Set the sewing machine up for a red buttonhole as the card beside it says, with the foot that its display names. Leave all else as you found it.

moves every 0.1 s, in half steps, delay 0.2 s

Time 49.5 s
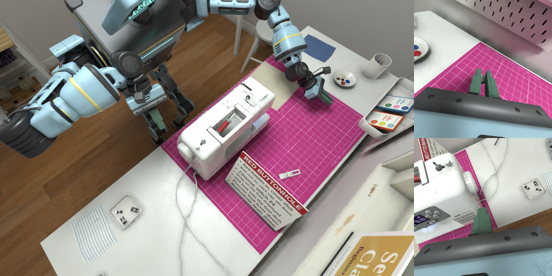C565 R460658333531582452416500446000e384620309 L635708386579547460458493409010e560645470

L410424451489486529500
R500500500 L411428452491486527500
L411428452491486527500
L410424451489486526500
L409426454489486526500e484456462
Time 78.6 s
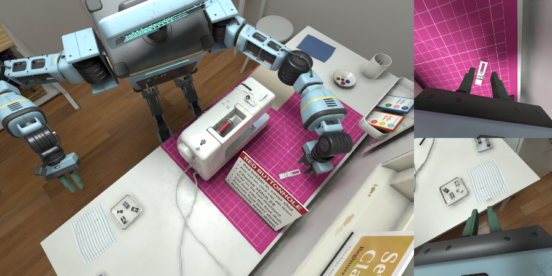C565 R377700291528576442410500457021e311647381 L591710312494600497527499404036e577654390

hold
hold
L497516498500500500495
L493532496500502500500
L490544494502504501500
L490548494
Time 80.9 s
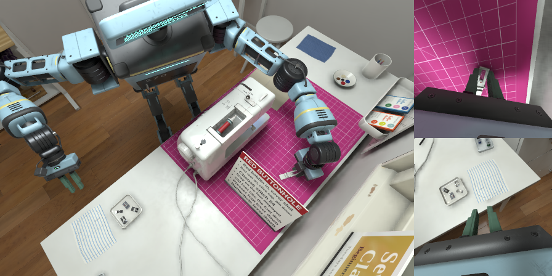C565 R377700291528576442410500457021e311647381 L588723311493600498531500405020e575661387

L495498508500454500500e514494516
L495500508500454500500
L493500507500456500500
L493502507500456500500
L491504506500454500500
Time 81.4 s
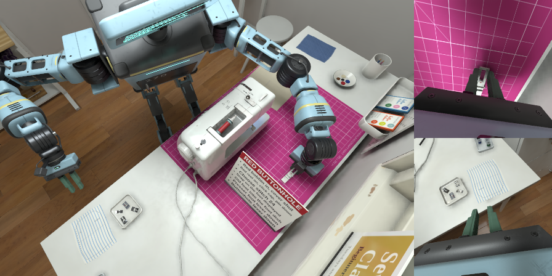C565 R377700291528576442410500457021e311647381 L587722313495600496567500426020e578660392

L491506506500454500500
L494508506500458500500
L496508502500474500500
L497508501
hold
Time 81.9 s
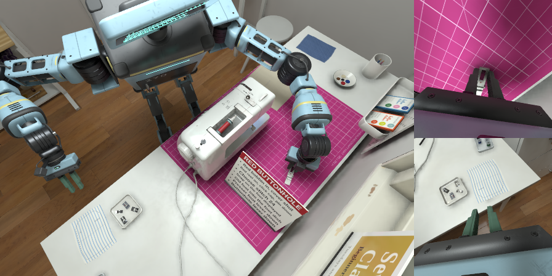C565 R377700291528576442410500457021e311647381 L585724315497600494590500457020e580661395

L500504500500500500510
hold
hold
hold
L499504502499502502500
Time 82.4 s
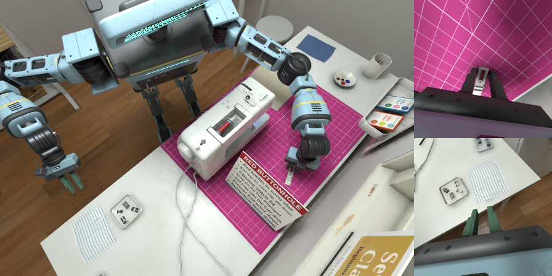C565 R377700291528576442410500457021e311647381 L585724315498600494591500459030e580662395

L499498502489502507500
L499490502475500513504
L503486507462500516500
L504488512454500521500
L507490516451500522500e532512597
L508490514451500522500
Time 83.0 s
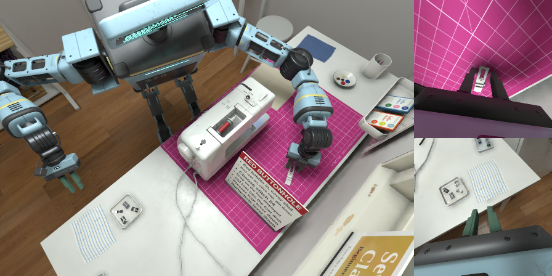C565 R377700291528576442410500457021e311647381 L585723316490597477591500459034e585664405

L508490514451502522500
L507490516454502521500
L506490513463500517500
L505492508475498510500
L503496502487500506500
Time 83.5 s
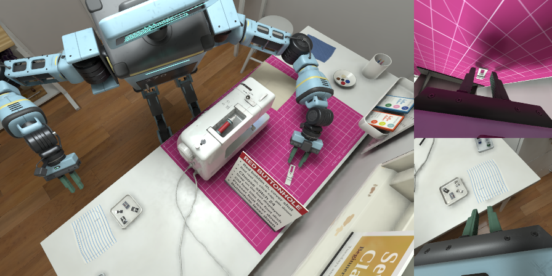C565 R377700291528576442410500457021e311647381 L587720320472574439591500459034e590668429

hold
hold
hold
hold
L489506479494500501497
L480512460490500505500
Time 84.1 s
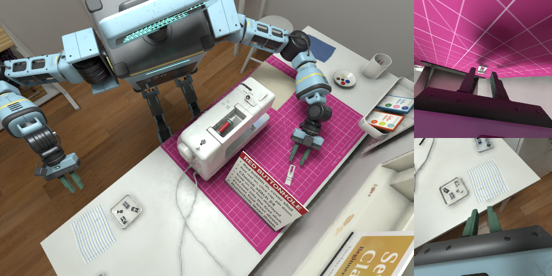C565 R377700291528576442410500457021e311647381 L588719321468564430591500459034e590670434

L485522467492500505500
L496524488
L499516497498500499500
hold
L499508502
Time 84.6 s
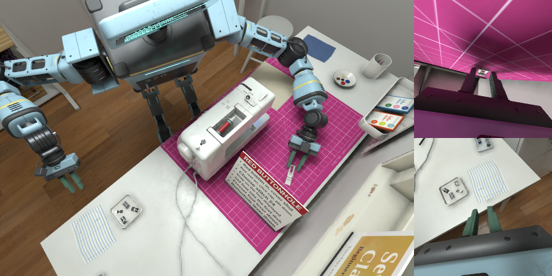C565 R377700291528576442410500457021e311647381 L585722315467560427591500459031e588674430

hold
L499508502503500499469
L499508502
hold
hold
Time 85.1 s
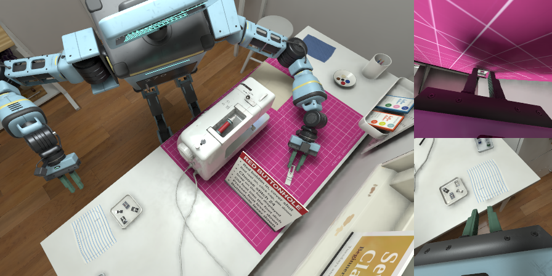C565 R377700291528576442410500457021e311647381 L585722315467559427591500459021e588675430

hold
hold
L499506502502500501510
L499504502500500500507
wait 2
L501502506503500499500
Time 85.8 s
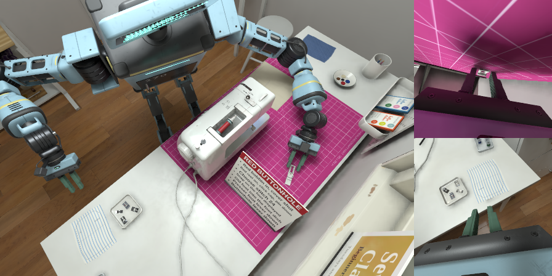C565 R377700291528576442410500457021e311647381 L585722315467559426591500459027e588675430

L504500509
L505504508
L502506504
L501508503
hold
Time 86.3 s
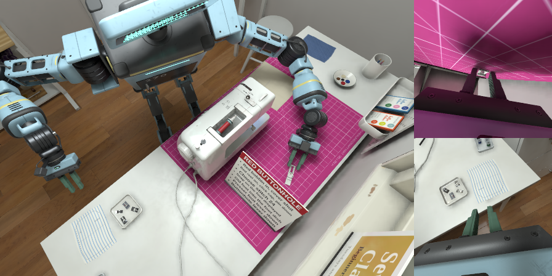C565 R377700291528576442410500457021e311647381 L585722316467560427591500459027e588674431

hold
L500508500502500501473
hold
hold
L499508502
hold
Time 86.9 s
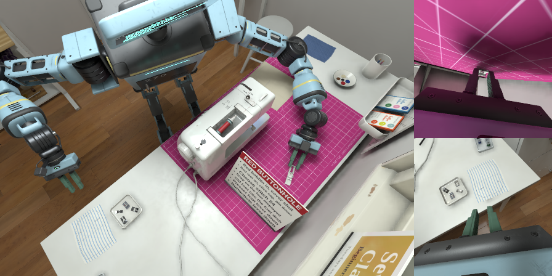C565 R377700291528576442410500457021e311647381 L586722316467559426591500459020e588674431

hold
L499498502
L499486502
L496468502501498498500
L491456504498494499500e511470516
L478448510498486499500
L467442515497478501500
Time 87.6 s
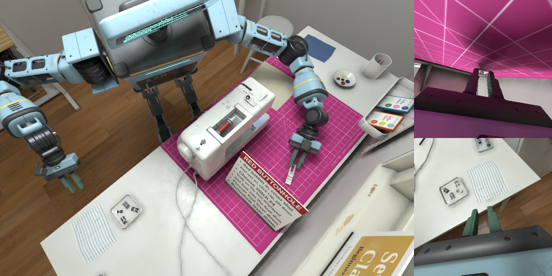C565 R377700291528576442410500457021e311647381 L585719316468560427592500460020e589673432

L467448515496478500500
L475462510496482502500
L485480505499490502500
L494492501
hold
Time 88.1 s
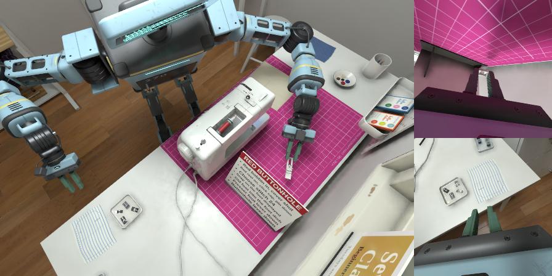C565 R377700291528576442410500457021e311647381 L578706320480558421597499475020e592663440

hold
hold
B499499502
B493496512
B484491528
B474485545
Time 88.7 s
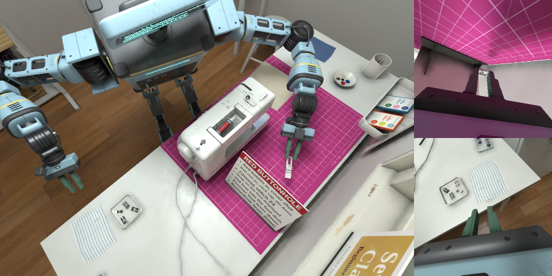C565 R377700291528576442410500457021e311647381 L578705320481558421597499477020e592663440

B467480558
B464478565
B464477565
B466479560
B472483551
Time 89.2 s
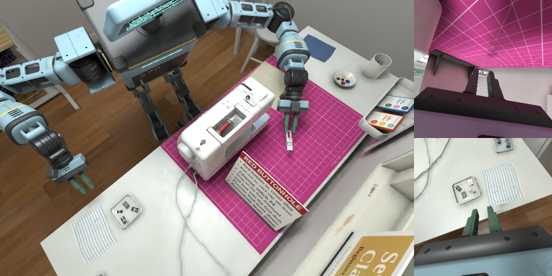C565 R389700290538576447419500442021e308647367 L581705354495558418600499494020e575663475

B480488537
B490494519
hold
hold
L503502500
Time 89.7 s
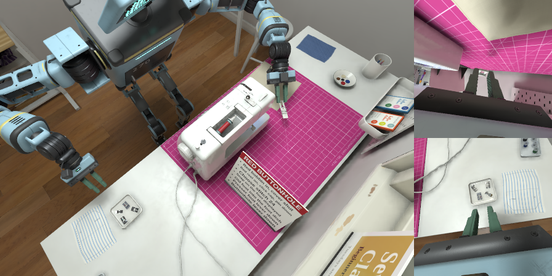C565 R399700292546576454429500429021e308647354 L579705386509558419599499510020e553663504

hold
hold
hold
L498500501500498500500
L484498503499488498500
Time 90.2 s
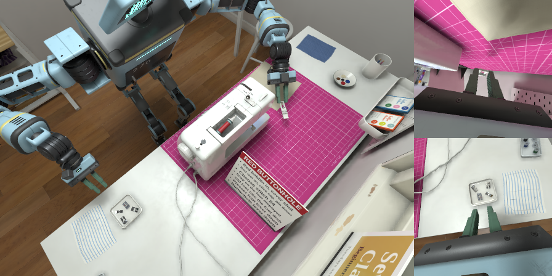C565 R400700292546576454429500429021e308647355 L580705386509558419600499510020e553663504

L467494504497478500500e491510518
L455490505496472498500e488520517
L454488506496470498500e487528513
L454486506493468498500
L447488507493462498500
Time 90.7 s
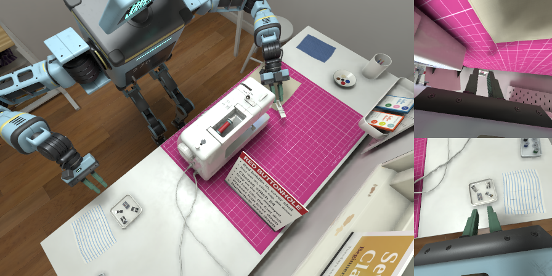C565 R400700292546576454429500429021e308647355 L573704386520557420597499523020e552665507

L437484507493458498500
L432484501492458496500
L431488491493462498500
L436496475496474498500
L441504458499486498500
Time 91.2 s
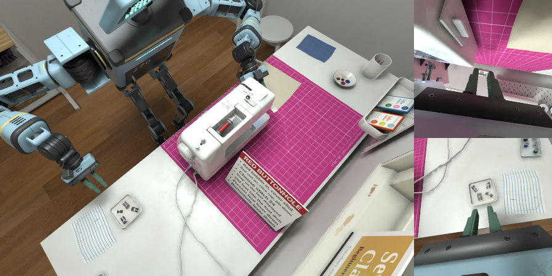C565 R400700292546576454429500429021e308647355 L557700388547551428584499555020e549677503

L443508448499492498500
L445510447500494500500e480548408
L456508458500496500500e482530427
L470504473500498500500e487518452
L486502486
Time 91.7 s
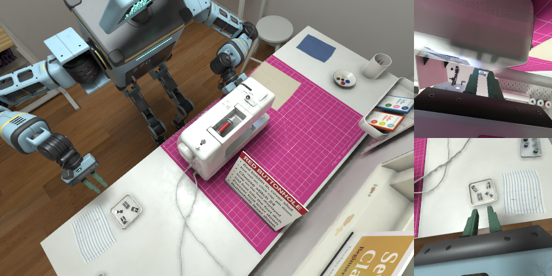C565 R400700292546576454429500429021e308647355 L541701378558549435575500567020e545695479

hold
L500500500
hold
hold
L496502495501498502500
L492504491505498503500
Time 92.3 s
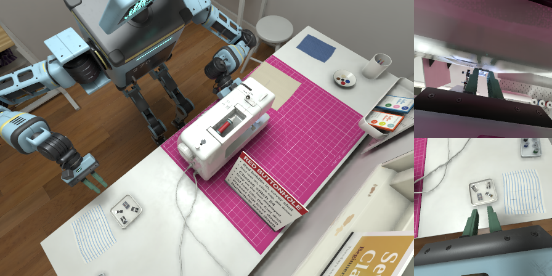C565 R400700292546576454429500429021e308647355 L537701374558549435574500567020e543697472

L490504485508498507500
L489504483508498507500
L487502484505498503500
L487502487
L487500487
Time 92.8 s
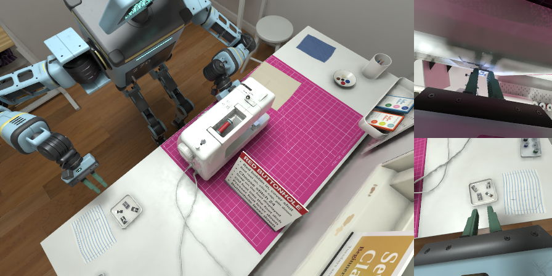C565 R400700292546576454429500429021e308647355 L535702371558554439573500569020e542698467

L488500489
L490500490
L492500493
hold
hold
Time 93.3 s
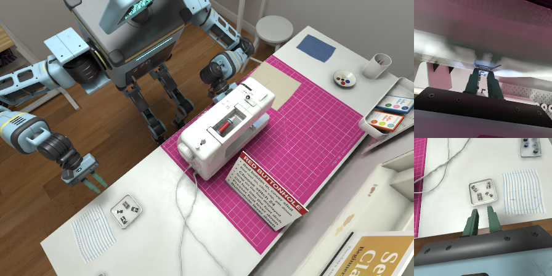C565 R400700292546576454429500429021e308647355 L532702368558555440573499569020e540699461

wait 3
L500502497
hold
L500502497
hold
L500504500
L500504500501500502510
L500504500501500502507
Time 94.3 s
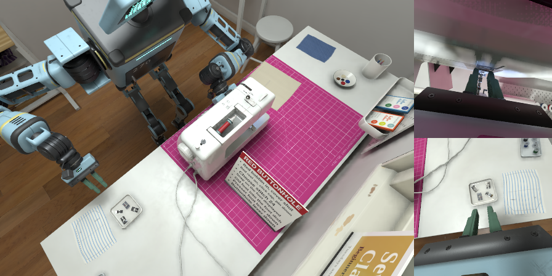C565 R400700292546576454429500429021e308647355 L531702367558555440573500569020e539700460

hold
hold
hold
hold
L497498505499500498500
L492494509499502498503
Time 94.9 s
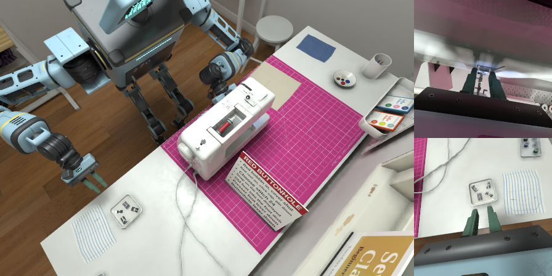C565 R400700292546576454429500429021e308647355 L531702367557555440573500569027e539700461

L489488512497502497503
L491486518495502497500e507492515
L512484537493502495500e519484546
L540484555495502494500e528476580
L561488566500504500500e536460602
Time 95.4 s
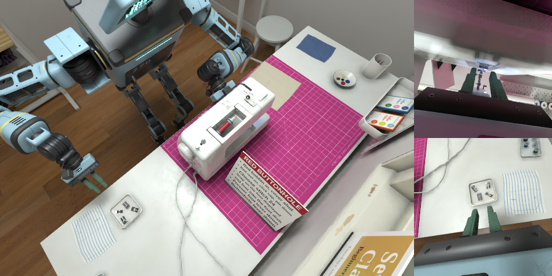C565 R400700291546576454429500429021e308647355 L529700370558553437573500568030e540699462

L572490570509506508470e537444609
L568492569521508519500e531436596
L556488560531512529500
L533474551535510534500
L510456541534504536500
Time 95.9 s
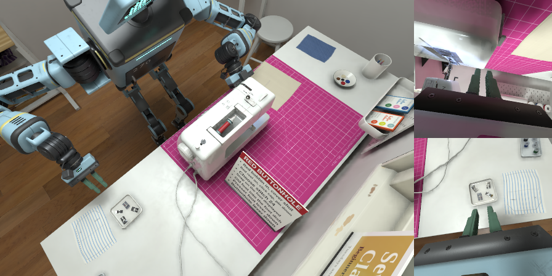C565 R400700292546576454429500429021e308647355 L546697388550562439577500563006e548687487

L489444524536500538500
L477436506535500541500e528452416
L476436486535500541500e528436403
L480440472536498538500e522426403
L491450463537498537500e512426406
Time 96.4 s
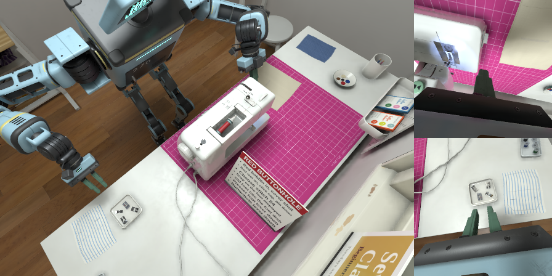C565 R400700292546576454429500429021e308647355 L547683395521590462578508562000e556673482

L503456456538500534500e503426411
L515468455536502532500e495434417
L523474456532502531500e489436422
L524480463527500524500e486436442
L518486475519500518500e487444459
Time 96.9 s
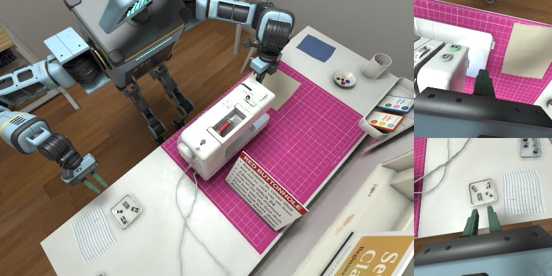C565 R400700291546576454429500429021e308647354 L546672385493599493575510565000e558653458

L512494486510500510500e491468476
hold
hold
L501500502
B507500500
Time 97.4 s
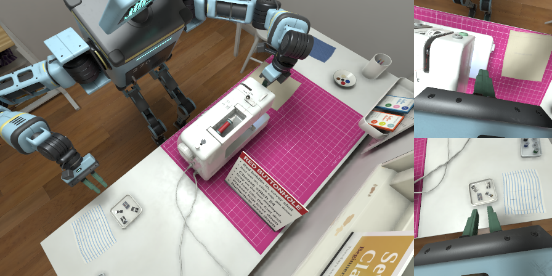C565 R400700292546576454429500429021e308647355 L550669379479597509574510567000e555642447

B520501500
B535502501
B544502501
B542501501
B532501500
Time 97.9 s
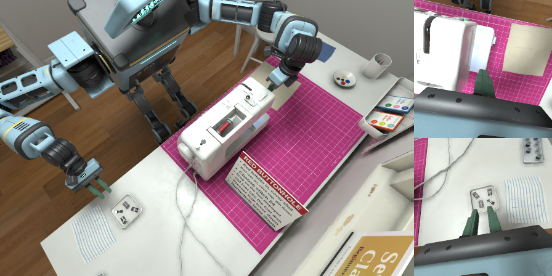C565 R405699286546576454429500429021e313647349 L555668375479597508574510567000e561642442

B515501500
hold
hold
hold
hold
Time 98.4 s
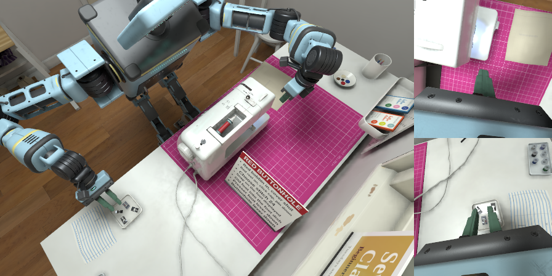C565 R416700276546576455430500429021e323647339 L566669364479597509574510567000e571642432

hold
hold
hold
hold
hold
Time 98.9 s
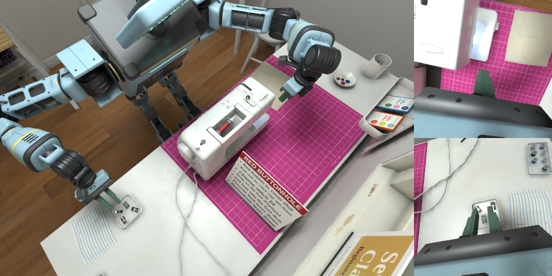C565 R415700277546576454430500429021e323647339 L566669365479597508574510567000e570642433

Le501486504
Le502470512
Le501462514
Le500466510
Le496464508
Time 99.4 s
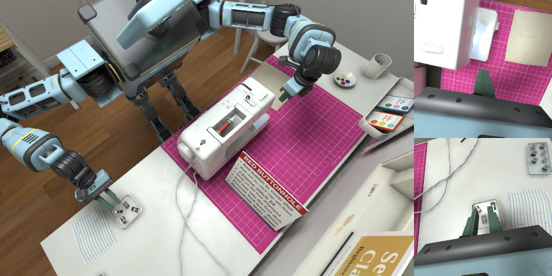C565 R415700276546576454430500429021e323648339 L566669365479597508574510567000e571639434

L499500498e496464508
Le495464507
Le494462505
hold
hold
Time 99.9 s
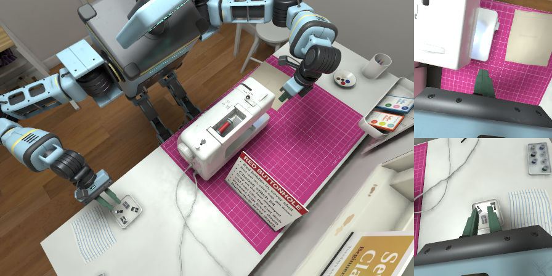C565 R415700276546576454430500429021e323647339 L566669365479597508574510567000e570629436

hold
L484506480503500503500
L466510458505500506500
L451514439509500508500
L443516433510500510500
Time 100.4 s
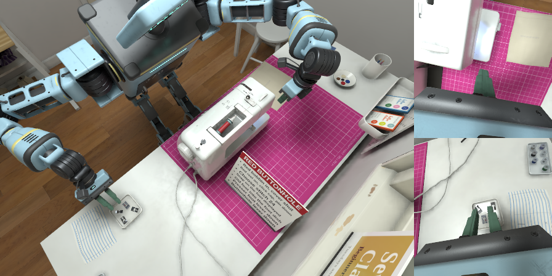C565 R415700277546576454430500429021e323647339 L563670362477597510574511567000e569627435

L440522435509500508500e460506422
L441526442505500503500
L442528449503500503500
L446530458
L463532476
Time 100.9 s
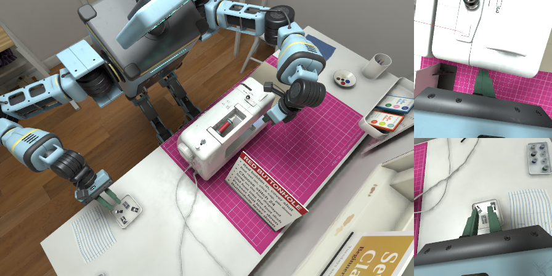C565 R415700276546576454429500429021e323648339 L548675345471594517573510568000e560629415

L479534493500500500500
L493532503
L498526504
L500518503
L500512500
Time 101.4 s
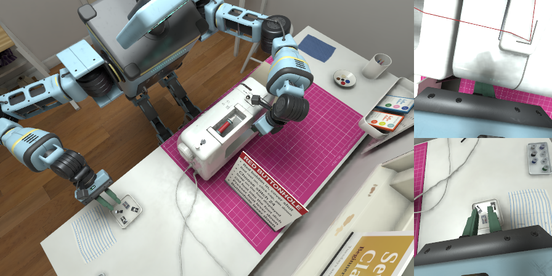C565 R415700277546576454430500429021e323648339 L541684341471594517573510568000e557634409

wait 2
L500500500
hold
L500496500
L503476497
L512454498e492472496
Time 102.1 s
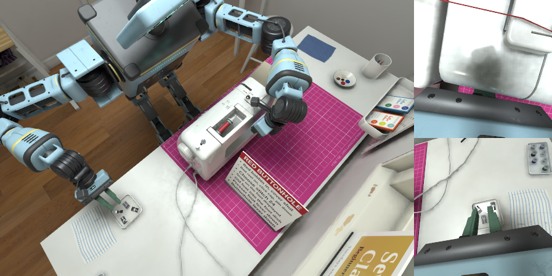C565 R415700276546576454430500429021e323648339 L541686342471594517573510568000e557636410

L534446517499500498500e505466516
L555450540497500497500e524474542
L570462562495500494500e539480568
L572472571490498490500e546480586
L568484576484496487500e548486605
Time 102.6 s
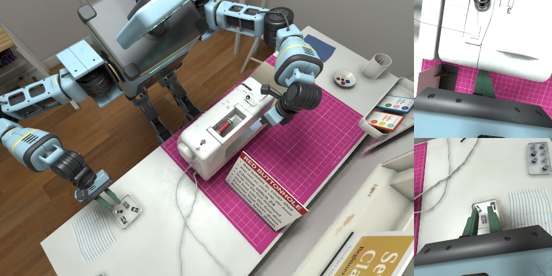C565 R415700276546576454430500429021e323648339 L549674347472595516573510568000e559630414

L558494576483494488520e542494607
L532506556491482502500
L506516533501468520500
L494524518505462532500
L490524513506460533500
